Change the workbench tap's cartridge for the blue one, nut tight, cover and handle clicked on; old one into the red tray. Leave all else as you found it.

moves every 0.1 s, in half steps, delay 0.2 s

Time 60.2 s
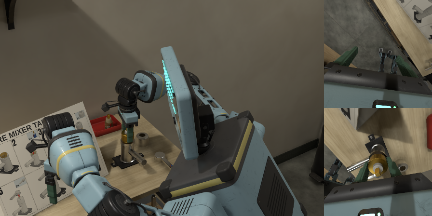C532 R477764618500600500465500594049e533729666 L437730503499600500533501594110e478696441

hold
R500504498500530500500
R500504498500564500500
R500502498500592500500
R500502498500610500500e506484499
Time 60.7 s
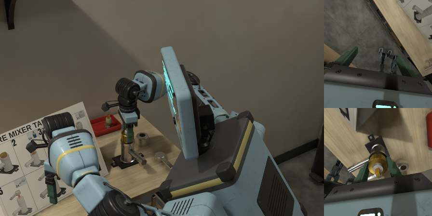C532 R477764618500600500468500595049e533729666 L437730503499600500533501594110e478696441

R500502498500616500500
R500502498500616500500
R500502498500618500500e504486498
R500502498500618500500
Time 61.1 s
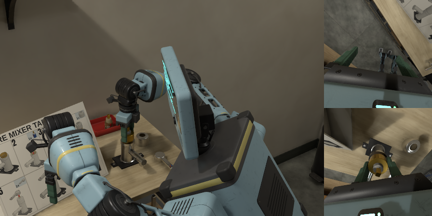C532 R477764619500600500548500588049e534727666 L437730503499600500533501594110e478696441

R500502498500616500500e506482497
R500502498500618500500
R500502498500618500500
R498502498500616500500e504482496
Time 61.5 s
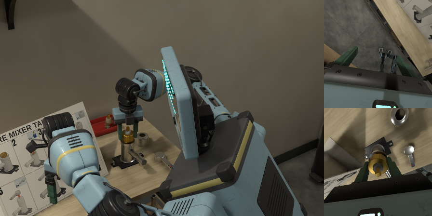C532 R477764619500600500596500528049e536723665 L437730503499600500533501594110e478696441

R498502498500616500500
R498502498500616500500
R498502498500616500500e503482494
R498502498500618500500
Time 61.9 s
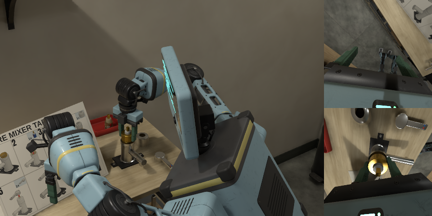C532 R477764618500600500576500435049e537720665 L437730503499600500533501594110e478696441

R498502498500618500500e506482495
R498502500500616500500
R498502500500616500500e505476491
R498502500500618500500
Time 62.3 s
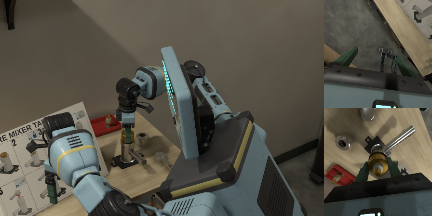C532 R477764618500600500497500400049e538716664 L437730503499600500533501594110e478696441

R498502500500618500500
R498502500500616500500e503480490
R498502500500616500500
R498502500500614500500
